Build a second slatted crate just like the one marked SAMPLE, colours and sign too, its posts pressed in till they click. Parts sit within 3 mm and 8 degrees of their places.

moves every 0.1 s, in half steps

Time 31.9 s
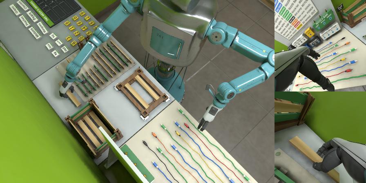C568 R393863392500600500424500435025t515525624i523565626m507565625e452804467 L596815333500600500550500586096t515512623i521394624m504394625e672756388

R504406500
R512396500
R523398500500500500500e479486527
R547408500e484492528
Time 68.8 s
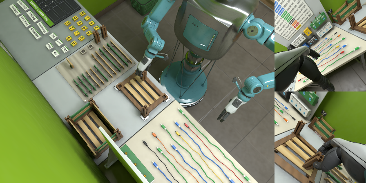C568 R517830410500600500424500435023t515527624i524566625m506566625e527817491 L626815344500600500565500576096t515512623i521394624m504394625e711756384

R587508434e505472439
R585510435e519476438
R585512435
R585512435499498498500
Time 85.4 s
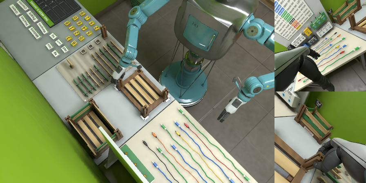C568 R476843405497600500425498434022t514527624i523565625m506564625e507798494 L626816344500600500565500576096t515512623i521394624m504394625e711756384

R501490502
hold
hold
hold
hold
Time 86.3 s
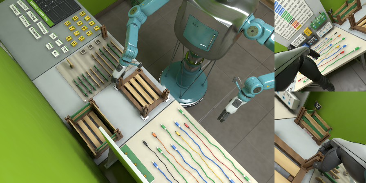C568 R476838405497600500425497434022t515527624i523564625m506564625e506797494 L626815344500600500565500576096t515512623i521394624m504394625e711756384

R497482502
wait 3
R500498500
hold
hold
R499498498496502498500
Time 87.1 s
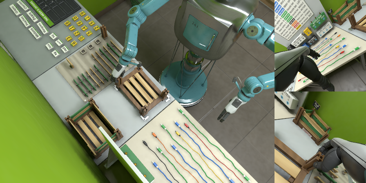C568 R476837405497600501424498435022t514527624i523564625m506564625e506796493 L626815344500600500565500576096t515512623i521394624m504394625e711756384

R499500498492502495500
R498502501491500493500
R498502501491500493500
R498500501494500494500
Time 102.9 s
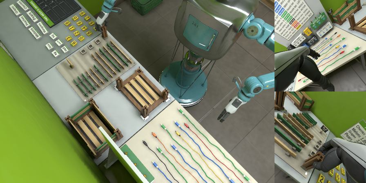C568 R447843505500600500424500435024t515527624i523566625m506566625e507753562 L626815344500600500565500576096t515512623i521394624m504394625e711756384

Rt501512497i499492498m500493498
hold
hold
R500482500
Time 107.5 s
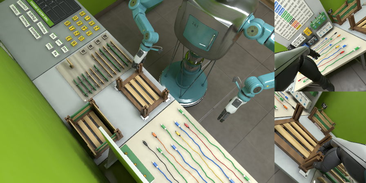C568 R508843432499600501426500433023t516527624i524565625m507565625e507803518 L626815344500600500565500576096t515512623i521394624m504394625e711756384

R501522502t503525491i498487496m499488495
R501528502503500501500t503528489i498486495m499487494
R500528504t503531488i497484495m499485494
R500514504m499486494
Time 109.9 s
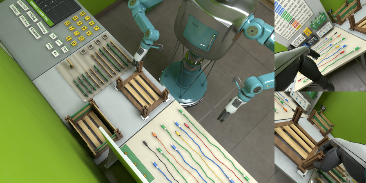C568 R509838432498600500426498433022t516527624i524565625m506565625e506802518 L626815344500600500565500576096t515512623i521394624m504394625e711756384

R500510500
R500512500497500499500
R500514500
R498514501
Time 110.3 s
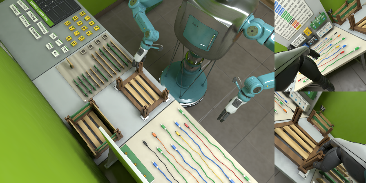C568 R509840432498600497426497433022t516527624i524565625m506565625e507803520 L626815344500600500565500576096t515512623i521394624m504394625e711756384

R500510500
hold
Rt501523493i498487496m500490496
Rt501521493i498488496
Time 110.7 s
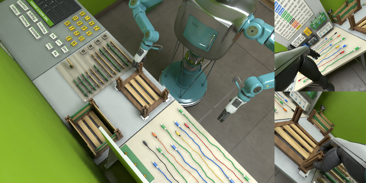C568 R509841432498600497426497433022t516527624i524565625m506565625e507804520 L626815344500600500565500576096t515512623i521394624m504394625e711756384

hold
hold
R500506500
R500512500
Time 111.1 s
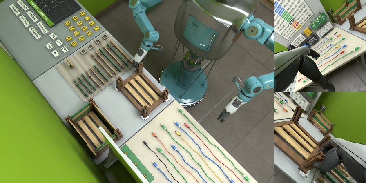C568 R509842432498600497426497433022t515527624i523565625m506565625e507804520 L626815344500600500565500576096t515512623i521394624m504394625e711756384

R500518500499500503500
R500518500
R501518502
R501520502t502523492i499488496
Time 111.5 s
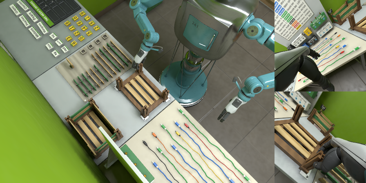C568 R509845432497600496426495433022t515527624i523565625m506565624e508805521 L626815344500600500565500576096t515512623i521394624m504394625e711756384

R499526503t502526491i499486496m500488496
R499528503t503529489i498485495m500487495
R501516502t503531489i498485495m500486495
R501500502
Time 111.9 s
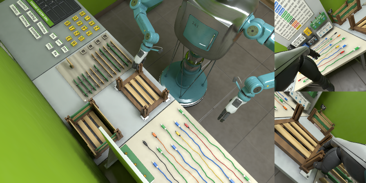C568 R508846432497600497426495433022t515528624i524565625m507565625e508805521 L626815344500600500565500576096t515512623i521394624m504394625e711756384

R501488502m499486494
R501480502
R500480500
hold
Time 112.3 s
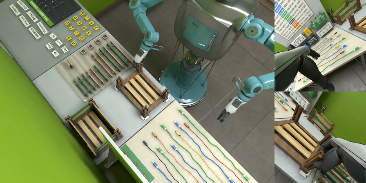C568 R509843432497600497426496433022t515528624i524565625m507565625e508805521 L626815344500600500565500576096t515512623i521394624m504394625e711756384

hold
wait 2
R500502500
R500508500t502523492i498488496m499489495
Rt501508498i499496499m500496499
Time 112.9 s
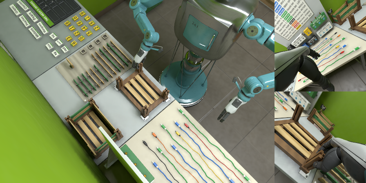C568 R508844432497600497426496433022t515528624i524565625m507565625e508805521 L626815344500600500565500576096t515512623i521394624m504394625e711756384

Rt500499500i500501500m500501500
Rt500499500i500501500
Rt500499500i500502500m500502500
R501500502t501499500i500502500m500502500
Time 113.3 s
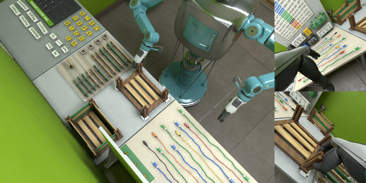C568 R509844432497600497426496433027t515524624i524567625m507567625e508805521 L626815344500600500565500576096t515512623i521394624m504394625e711756384

Rt501496500i500506500m500506500
Rt500495500m500506500
Rt500497500m500504500
hold
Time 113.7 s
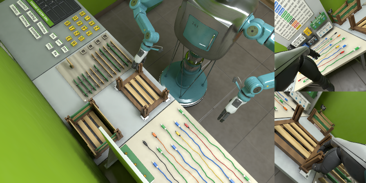C568 R509844432497600497426496433037t515520624i524573625m507573625e508805521 L626815344500600500565500576096t515512623i521394624m504394625e711756384

hold
Rt500501500
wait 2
R500478500e491488496
R496456500t500503500i500497500m499497500
R480442505t500508500i500492500m499492500
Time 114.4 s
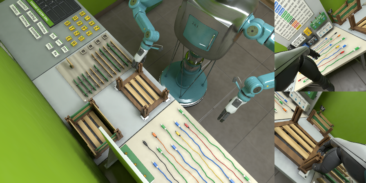C568 R508840432497600497426496433036t515521624i524572625m507572625e506803521 L626815344500600500565500576096t515512623i521394624m504394625e711756384

R459442513t500503500i500499500m500499500
R428466524t500512497i499496498m500496498
R405498531502502499500t501513497i499494499m500495498
R395518535t501512497i499493499m500493499
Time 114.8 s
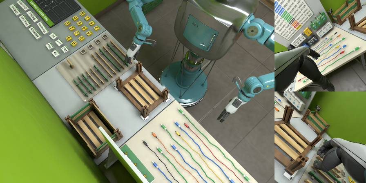C568 R495833437497600498426497433018t516532623i523566624m506566624e502796527 L626815344500600500565500576096t515512623i521394624m504394625e711756384

R394524533502502499500t499497502i501499501m500499502
R394528533t499496503i501499501m500498502
R395532535t500503500i500498500m500498500e494476525
R395534535500502500500t500499500i500499500m500498500
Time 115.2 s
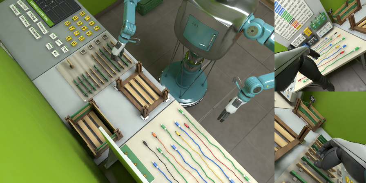C568 R472839444498600499425498434014t516533624i524563625m506562625e501791534 L626815344500600500565500576096t515512623i521394624m504394625e711756384

R397536534i500499500
R398540533502502499500t499496501
R398542533
R400544532500502500500
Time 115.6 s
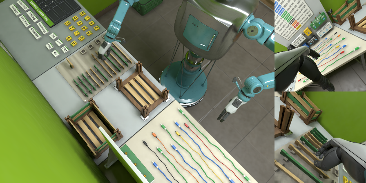C568 R450847451500600500424500435015t515532624i524562625m506562625e500790532 L626815344500600500565500576096t515512623i521394624m504394625e711756384

R408546529500502500500
R432542522
R457534514
R480520505
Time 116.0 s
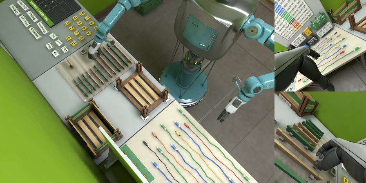C568 R435856456500600500424500435015t515531624i524562625m506562625e500792525 L626815344500600500565500576096t515512623i521394624m504394625e711756384

R494508501
hold
R500500500
hold
hold
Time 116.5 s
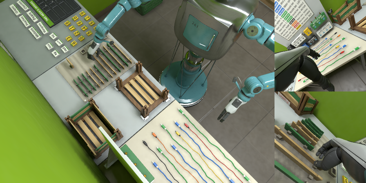C568 R434857456500600500424500435015t515531624i524562625m506562625e500792524 L626815344500600500565500576096t515512623i521394624m504394625e711756384

hold
R500512500502500499500
R500522500
R499528498
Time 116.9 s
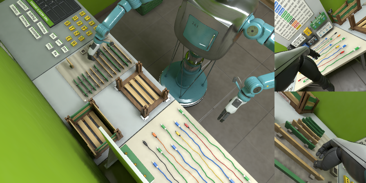C568 R434860456500600501424500435015t515531624i524562625m506562625e500793523 L626815344500600500565500576096t515512623i521394624m504394625e711756384

R500526500
R500516500
hold
R500500500
Rt500503500i500498500m500497500
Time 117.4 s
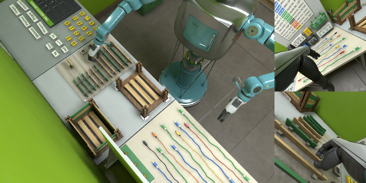C568 R434863456500600501424500435015t515531624i524562625m506562625e501794521 L626815344500600500565500576096t515512623i521394624m504394625e711756384

Rt500505500i500496500m500495500
Rt500505500i500496500m500495500
Rt500505500i500496500m500495500
Rt500504500i500496500m500495500
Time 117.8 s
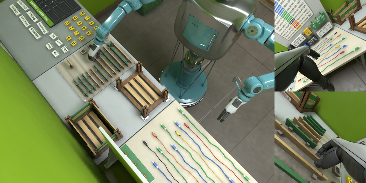C568 R434863456500600501424500435005t515537624i524558625m506557625e501794521 L626815344500600500565500576096t515512623i521394624m504394625e711756384

Rt500504500i500496500m500495500
Rt500499500i500495500m500500499
Rt500503499i500499500m500498499
Rt501509497i499498499m500495498
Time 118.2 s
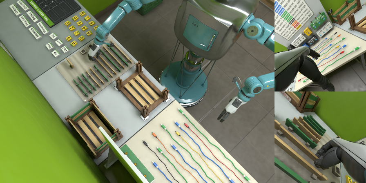C568 R434863456500600500424500435004t515536625i524554626m507555625e501794521 L626815344500600500565500576096t515512623i521394624m504394625e711756384

Rt501516495i499496498m499493497
Rt502518494i498493497m499492496
hold
Rm499491496
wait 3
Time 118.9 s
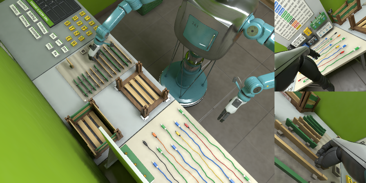C568 R434863456500600501424500435001t515538624i523554625m506554626e501794521 L626815344500600500565500576096t515512623i521394624m504394625e711756384

hold
R497500499
hold
hold
hold
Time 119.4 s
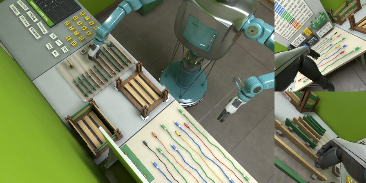C568 R433863456500600501424500435001t515538625i523554625m506554626e501794521 L626815344500600500565500576096t515512623i521394624m504394625e711756384

R500484500
R500464500
R500436500
R501416497
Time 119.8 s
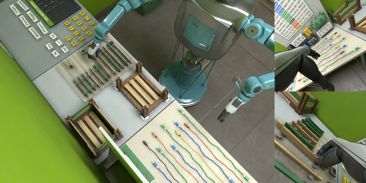C568 R434855456500600501424500435001t515538625i523555625m506554626e500792524 L626815344500600500565500576096t515512623i521394624m504394625e711756384

R505402492e485458525
R511396487
R525402471499500498500
R540416453
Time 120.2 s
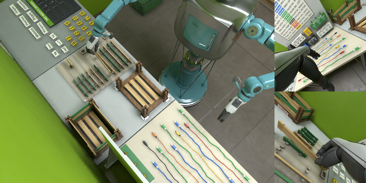C568 R436834453500600500424500435001t515538625i523555625m506554626e497784528 L626815344500600500565500576096t515512623i521394624m504394625e711756384

R553436436499500498500t501516494i499492497m500492496
R562456424
R566472419499500498500
R568482415
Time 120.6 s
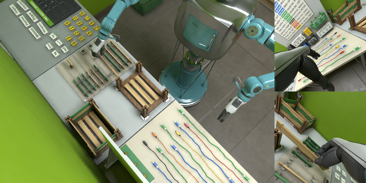C568 R449824438501600500424500435001t515538625i524555625m506554626e496784521 L626815344500600500565500576096t515512623i521394624m504394625e711756384

R570490414498500497500
R570494414
R568498415497498499500e508508435
R570502414e511506433
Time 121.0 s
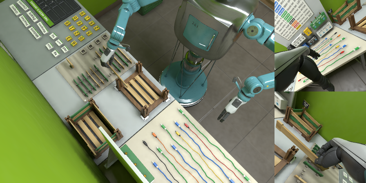C568 R464822420502600498424500435001t515538625i524555625m506554626e497787507 L626815344500600500565500576096t515512623i521394624m504394625e711756384

R570504414497500499500
R571506416
R569512417
R565518422499500498500
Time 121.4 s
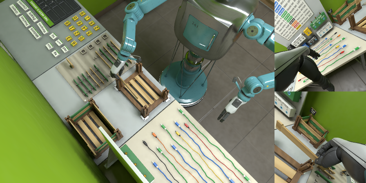C568 R478824402502600497424500435001t515538625i524555625m506554626e502789491 L626815344500600500565500576096t515512623i521394624m504394625e711756384

R545524443
R524526470
R510520489
R503510498
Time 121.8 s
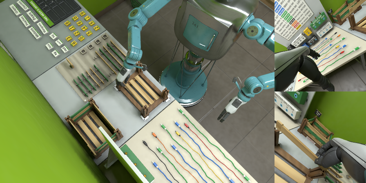C568 R485829393503600497424500435001t515538625i524555625m506554626e507791484 L626815344500600500565500576096t515512623i521394624m504394625e711756384

hold
hold
hold
R502504499494494501500
